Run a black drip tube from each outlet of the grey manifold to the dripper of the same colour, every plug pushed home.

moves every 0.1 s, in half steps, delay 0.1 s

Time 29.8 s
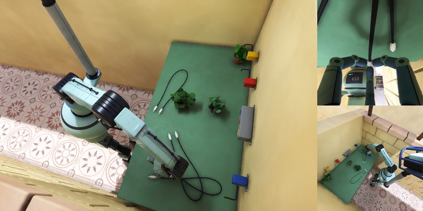C560 R458746300452585523424473441013t500484632i512507632m488506632e435639327

R520404508493490486500
R527404511495480482500
R533412516495466479500
R540420519496454476500
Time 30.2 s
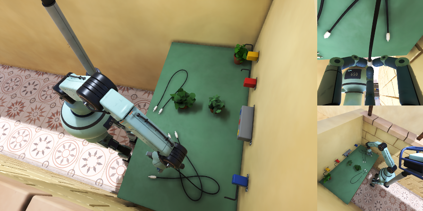C560 R463726301461591514428479433013t500484632i512507632m489506632e430622334

R544434521497448475500
R545448523499446477500i496495496m500499499
R544458525498444480500t500504498m501498499
R544464525497444482500i495495495m502498499
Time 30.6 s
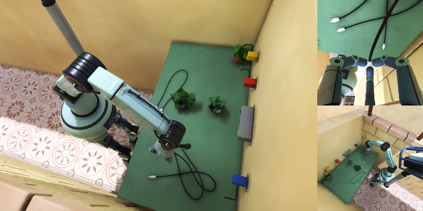C560 R473713305475597499456488411013t500484632i512507632m489506631e424610344

R544472525496444483500
R544478525495444486500m501499500
R547482526495444486500i496495496m500500501
R547488526494444487500i496494496
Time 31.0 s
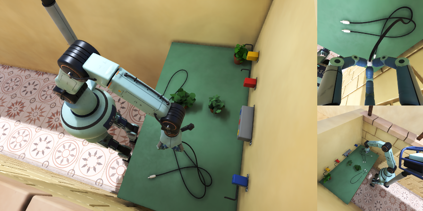C560 R483707311489599488496488401012t500484632i512507632m489505631e421604352

R548490528492442488500t500505497i495494495
R548494528493442490500m501500500
R548496528492442491500t500504497i496495496
R550498526490442492500i495494495
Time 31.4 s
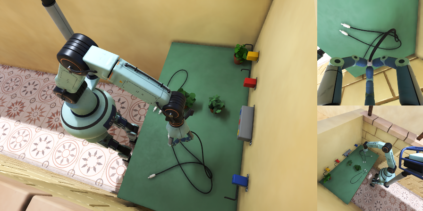C560 R494705316504598481536481409012t500484632i512507632m489505632e420601357

R551502528490444492500
R549506529490444492500
R549510529488444494500
R552512530487442495500
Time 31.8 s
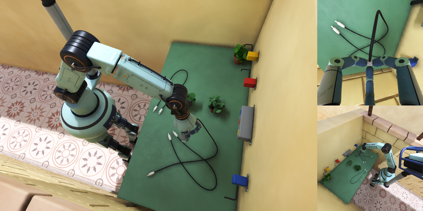C560 R507706323519596477573471438012t500484632i513507632m489505631e422602361

R553514531485442493500
R554516533484444494500
R553518531482446495500
R557522533482444495500
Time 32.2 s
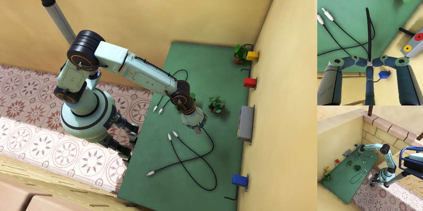C560 R519709330532592477590463477012t500484632i513507632m489505631e426605363

R559526532482444495500
R560528534481444494500
R560532534480446492500m500500501
R562536537478446493500
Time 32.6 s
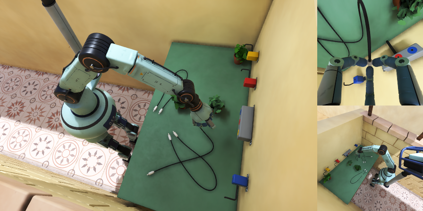C560 R530714337543588479590459515012t500484632i513507632m489505631e431609364

R566542539477446494500
R566546539477448491500
R561546536480456492500
R549540529483464493500
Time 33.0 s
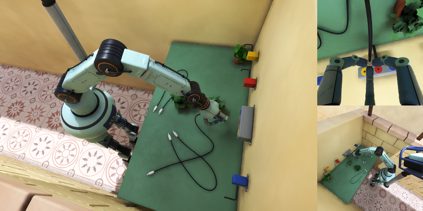C560 R545723345555582484574462555012t500484632i513507632m489505632e439618366

R536532521488476494500
R526524516492484496500
R513512508496492498500t500504498i496496496m499500500
R504504502t500503498i497496497m499501500
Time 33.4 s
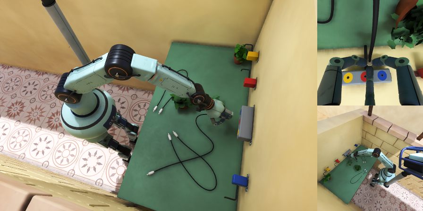C560 R552729350560579487562465570012t500484632i513507632m489505632e445626367

hold
Ri496496497
hold
hold
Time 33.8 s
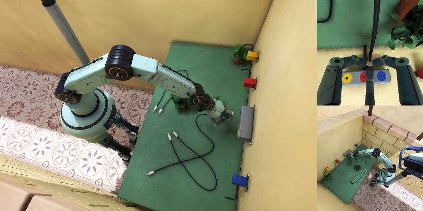C560 R552730350560579487562465570013t500484632i512507632m488506632e445627367

R508492509501498497500t500505497i494495495m502498498
R517484517501498494500t500506497i493494495m504497498
R525480522502498489500i493494494
R529478524504498485500i493493494m503499499
R530482518505500487500m501500500
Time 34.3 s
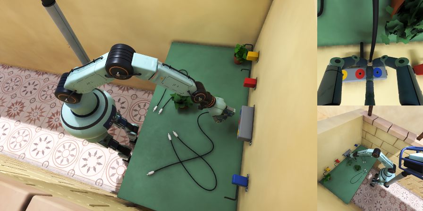C560 R556727353564576488560461570011t500485632i512507632m490505631e445627368

R528486512504500488500
R523492506503500491500
R520494501502500492500
R515496497501500494500
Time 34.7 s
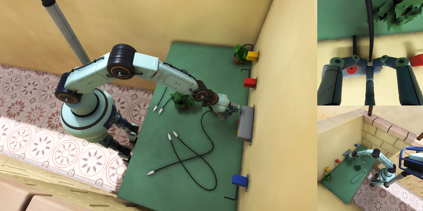C560 R562723356570570490556454569011t500485632i512507632m490505631e447629369

R512500496
R511500498t500506496i493492493m500500501
R508500497
R508500497
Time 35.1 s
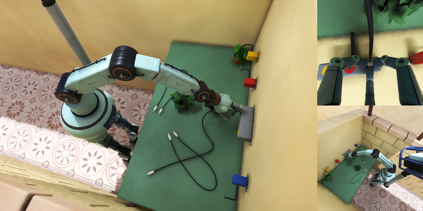C560 R565723356572569490555453569011t500485632i512507632m490505631e447631369

R508500497
R506502498t500507495i492492492
R506502498i491491492m502499500
R506500498t500508494i490491491m503498499
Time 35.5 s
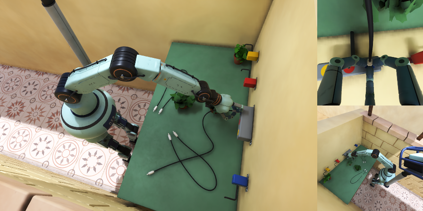C560 R565723355572569491555453569011t500485632i513506632m490505631e448631369

R506500498i489490490m504498498
R507500500i489491490m503498499
R506500501
R506498501
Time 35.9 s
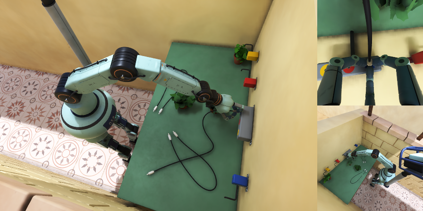C560 R566723355572569491555453569011t500484632i513506632m490505631e448632369

R506498501
R507498500
R506498498
R505500497
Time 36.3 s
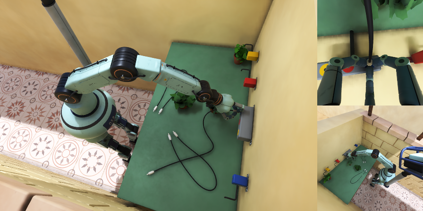C560 R566722355572569491555453569011t500484632i513506632m491504631e448632369

R505502494m502500500
R505502497
R506502501
hold
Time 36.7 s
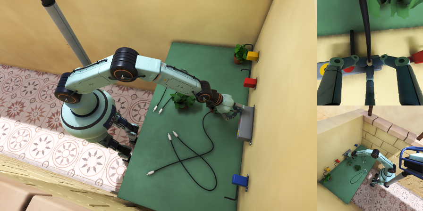C560 R566722355572569491555453569011t500484632i513505632m491505631e448632369

hold
Ri489492491m500499501
hold
hold
Rt500505497i494496496
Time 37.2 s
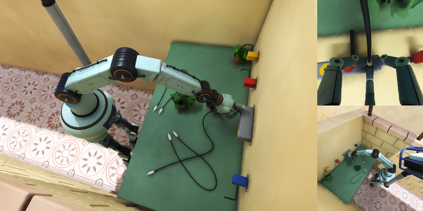C560 R566722355572569491555452569011t500484632i513505632m491504631e448632369

Rt500501500i499500500m501500500
Rt500498500i502501500m498501500
Rt500496500i504502500m496503500
Rt500489500i509505500m486508501
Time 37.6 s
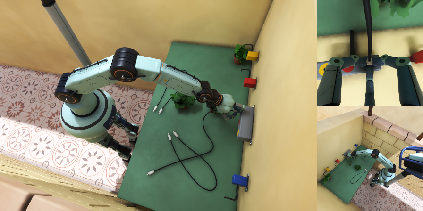C560 R567722355572569491555452569012t500483632i514506632m492504629e448632369

Rt500486501i511508501m480512503
Rt500492501i508506501m479513504
Rt500498500m482511504
R502500499m483510505
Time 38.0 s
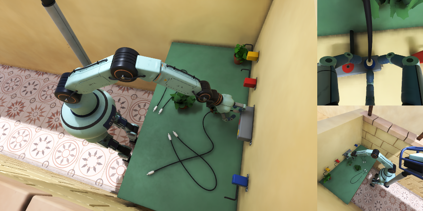C560 R566723355572569491555453569038t500471633i525513633m480511627e448632369

R497498502i500501500m483510507
R489504505498498504500m488507506
R485502506495494506500m504497501
R485500506490488507500m509494499
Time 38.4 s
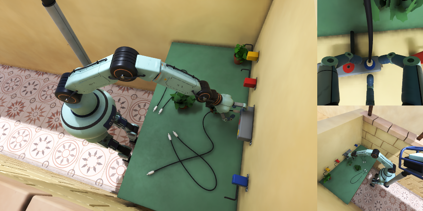C560 R565723355571570491555454570050t500471632i525514633m465521634e448631369

R489500502488484508500m509494499
R494502502489482505500m507496499
R496502501489480505500m503499499
R494502502488480504500
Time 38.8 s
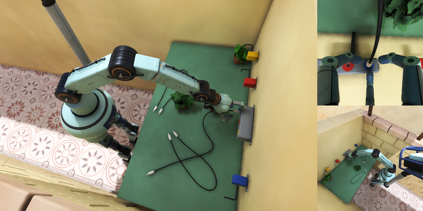C560 R563723356569572493547462580042t500471632i525514633m474514633e447630369

R492502503488480504500
R494502502492484503500
hold
R500500500498498501500
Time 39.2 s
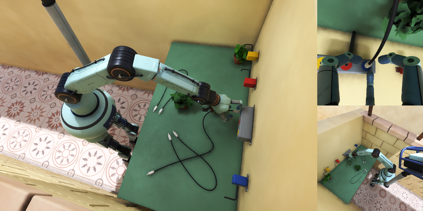C560 R562724356568573496538469587041t500471632i525514633m475515632e446629368

hold
hold
hold
R502502499494504487500t500505500i495497500m504497500
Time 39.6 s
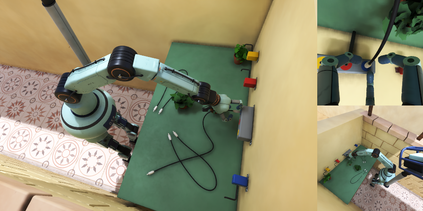C560 R562723356568573496538470588042t500471632i525514633m475515632e446629368

R502504499490506475500
R501504502488506472500t500504500m504498500
R500502500487506470500t500503500i495497500m504498500
R502504499487506470500i495497500m504498500
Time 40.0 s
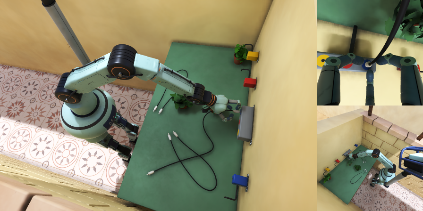C560 R562724356579561488536470588032t500476632i520511633m479512632e446629369

R503504501488504469500t500503500i495497500m504498500
R502504499488504469500t500503500i495497500m504498500
R500502500490504471500t500504500i495497500m504498500
R503502501490504471500t500504500i495497500m504497500
